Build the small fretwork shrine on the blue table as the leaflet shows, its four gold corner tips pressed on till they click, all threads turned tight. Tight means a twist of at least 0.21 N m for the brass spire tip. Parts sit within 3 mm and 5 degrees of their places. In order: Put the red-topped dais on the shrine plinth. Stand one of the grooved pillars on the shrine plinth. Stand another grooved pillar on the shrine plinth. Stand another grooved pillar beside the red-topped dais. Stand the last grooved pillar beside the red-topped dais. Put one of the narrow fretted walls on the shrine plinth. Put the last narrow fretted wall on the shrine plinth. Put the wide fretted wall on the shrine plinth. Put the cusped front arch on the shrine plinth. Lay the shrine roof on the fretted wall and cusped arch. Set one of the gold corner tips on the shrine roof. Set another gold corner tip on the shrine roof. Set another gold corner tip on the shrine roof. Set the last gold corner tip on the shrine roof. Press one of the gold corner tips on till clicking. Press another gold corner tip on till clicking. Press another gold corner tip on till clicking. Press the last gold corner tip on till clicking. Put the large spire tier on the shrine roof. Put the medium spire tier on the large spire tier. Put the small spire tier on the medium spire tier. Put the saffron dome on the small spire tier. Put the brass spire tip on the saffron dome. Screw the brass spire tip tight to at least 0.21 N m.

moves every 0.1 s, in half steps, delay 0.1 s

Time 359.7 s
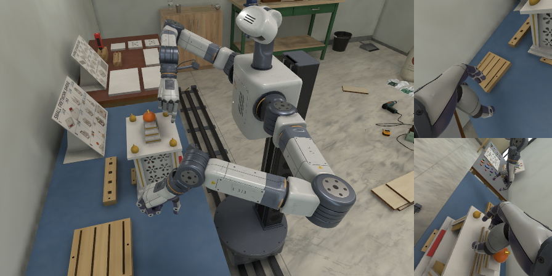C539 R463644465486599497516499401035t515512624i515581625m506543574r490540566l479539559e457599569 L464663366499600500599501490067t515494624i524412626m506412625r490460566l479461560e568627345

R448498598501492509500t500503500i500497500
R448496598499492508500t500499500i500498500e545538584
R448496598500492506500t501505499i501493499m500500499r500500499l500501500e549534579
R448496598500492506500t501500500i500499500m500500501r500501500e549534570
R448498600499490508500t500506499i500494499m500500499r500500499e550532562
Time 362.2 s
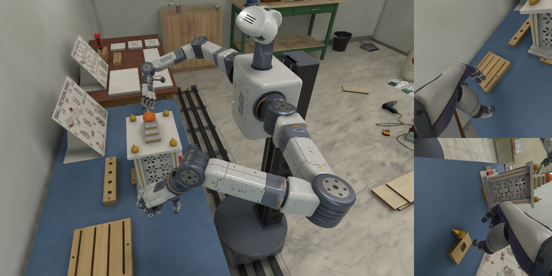C539 R412702559457586471555499417029t515516625i515577625m506543574r490540566l478539559e490634613 L464663366500600500599500490067t515494624i524412626m506412625r490460566l479461560e568628345

R499536502
hold
hold
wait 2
R497514497t500503500i500497501
R491530495501504498500t500507499i500496500m500500499r500500499
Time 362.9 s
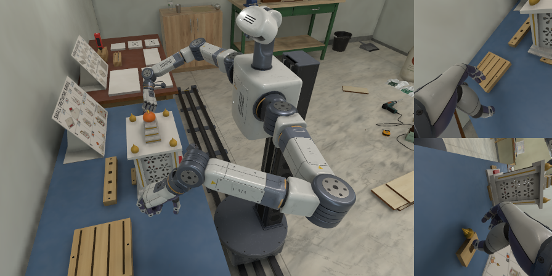C539 R411709560456585470556500417029t515516625i515577625m506543574r490540566l478539559e488636612 L464663366500600500599500490067t515494624i524412626m506412625r490460566l479461560e568628345

R484544490501506498500t500503500i500498500m500501500r500500499
R481550489t500507499i500495499m500500499
R483544488500502500500t500503500i500496500m500500501r500500501
R486532491t500511500i500489500r500500501
R493516495t500506500i500492500
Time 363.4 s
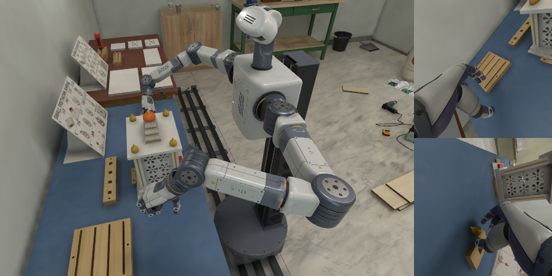C539 R408718557456585471554500416019t515523624i516571625m506543574r490540566l478539559e483640608 L464663366500600500599500490067t515494624i524412626m506412625r490460566l479461560e568628345

Rt500506499i500495499m500500499r500500499
R500500500t501511497i501490497m500500497r500500497l501500498
Rt501516495i502486495
Rm500500497r500500497l501500497
Rt501516496i502485496m500500497r500500497
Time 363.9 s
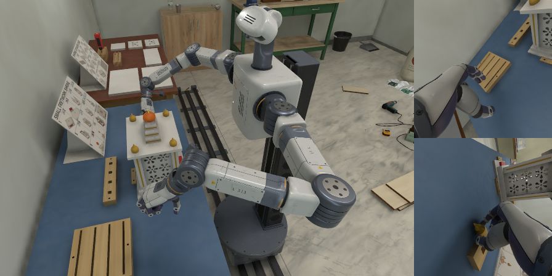C539 R407720557456585472554500416011t515529624i515566625m506543572r490540564l479540558e482641607 L464663366500600500599500490067t515494624i524412626m506412625r490460566l479461560e568628345

Rm500500497r500500497l500500498
Rm500500497r500500497l500500498
Rm500500497r500500497l500500498
hold
Rm500500497r500501497l500501498
hold
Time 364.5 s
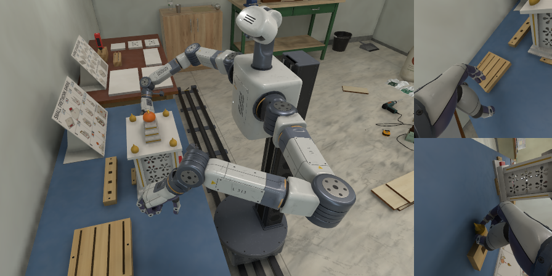C539 R407720557456585472554500416011t515529624i515566625m507544566r490540559l479540553e482641607 L464663366500600500599500490067t515494624i524412626m506412625r490460566l479461560e568628345

Rm500500497l500501498
R500494500t502521493i503479493m500501498r500501499
R502484501t502522492i503478492m500501498l500501499
R503458499503504497500t502523492i504476492m500501499r500501499l500501499
R503428497508510490500r499501499
R503404491512516483500
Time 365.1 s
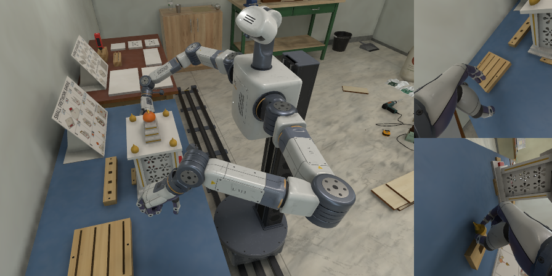C539 R407717557456586473553500415010t515530624i515566625m507545563r490541557l478541551e483640608 L464663366500600500599500490067t515494624i524412626m506412625r490460566l479461560e568628345

R503394486515522476500
R501394479514524471500e496460501
R502398475514524471500
R505404468514524471500
R507408462513526470500
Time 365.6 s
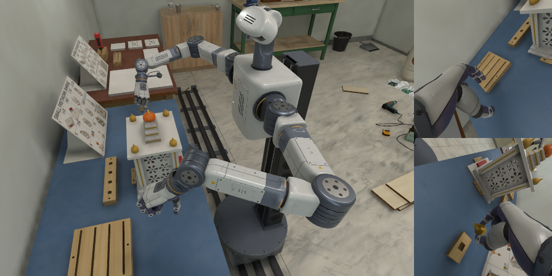C539 R409692554471595490537502407011t515530624i515566625m507545563r490542556l478542551e483630610 L464663366500600500599500490067t515494624i524412626m506412625r490460566l479461560e568628345

R509412457511526470500
R510418453509526469500
R512424447509524469500e468466472
R514428443508526467500
R516432438505526468500
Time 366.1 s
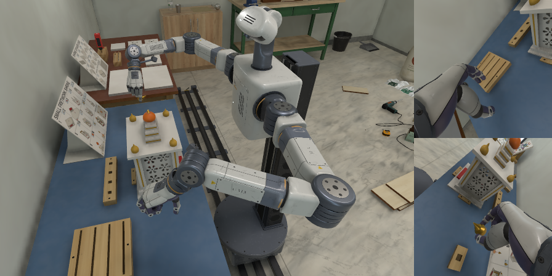C539 R412671543496600503517504402011t515530624i515566625m507545563r490542556l478542551e477624604 L464663366500600500599500490067t515494624i524412626m506412625r490460566l479461560e568628345

R519438435503526467500
R520442431503526467500
R520446426503526467500e472470465
R522452421501526468500
R525456418498526470500
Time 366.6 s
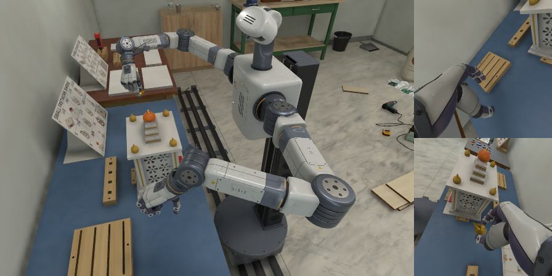C539 R418655526525597505496506400011t515530624i515566625m507545563r490542556l478542551e469617596 L464663366500600500599500490067t515494624i524412626m506412625r490460566l479461560e568628345

R526460414496526469500
R527460412496526469500e478484467
R528464410494526468500e483482471
R530464409492528468500
R530464409492528469500
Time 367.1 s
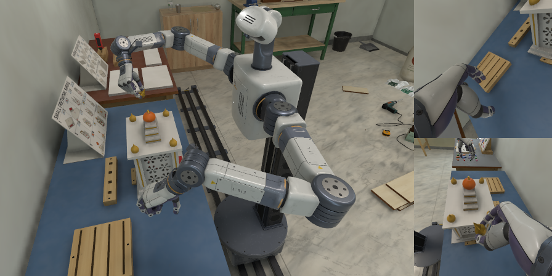C539 R425645504550586494475508403011t515530624i515566625m507545563r490542556l478542551e463612587 L464663366500600500599500490067t515494624i524412626m506412625r490460566l479461560e568628345

R529466411492526469500
R531466411490526469500
R531466413487528470500
R531466411487528472500e488516485
R531466411485528471500e485522482
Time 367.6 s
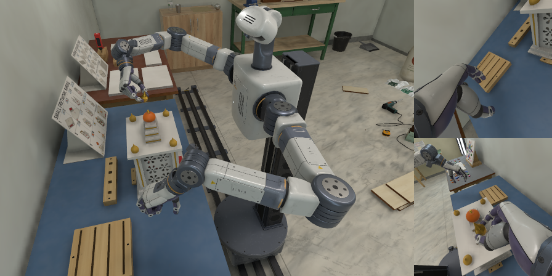C539 R434635481568569474456510411011t515530624i515566625m507545563r490542556l478542551e459611581 L464663366500600500599500490067t515494624i524412626m506412625r490460566l479461560e568628345

R527482425485524476500e486524485
R518508449489518483500e494514494
R509522474494510492500e498510499
Re499508502
R501504498
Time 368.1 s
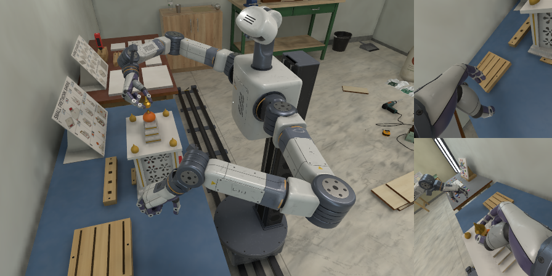C539 R440633464572553456443511419011t515530624i515566625m507545563r490542556l478542551e457615578 L464663366500600500599500490067t515494624i524412626m506412625r490460566l479461560e568628345

hold
hold
R499502502498500499500
R499506504494500498500e500524506
R499512504494500500500e500528506 L500500500
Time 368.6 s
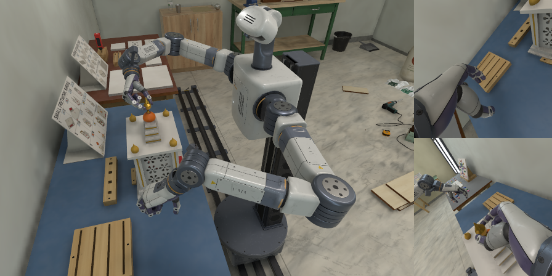C539 R440633464572553455442511419011t515530624i515566625m507545563r490542556l478542551e457616578 L464663366500600500599500490067t515494624i524412626m506412625r490460566l479461560e568627345

R499514502496500501500e499528504
R500514500
R500516500
R500516500
R500512500
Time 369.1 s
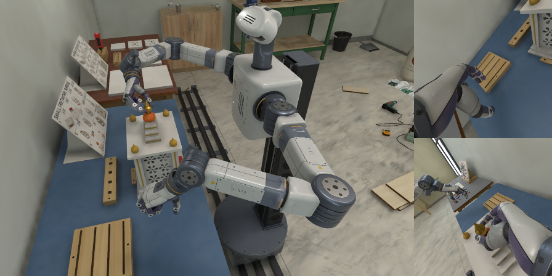C539 R440637464572551454442508419011t515530624i515566625m507545563r490542556l478542551e457622579 L464663366500600500599500490067t515494624i524412626m506412625r490460566l479461560e568628345

hold
R501506498
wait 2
Rt501518494i502482494r500501500
R501504498t501506499i501494499
Rt500499500i500501500r500499500
R500502500t500497500i500503500r500499500
R494492504t500495500i500505500
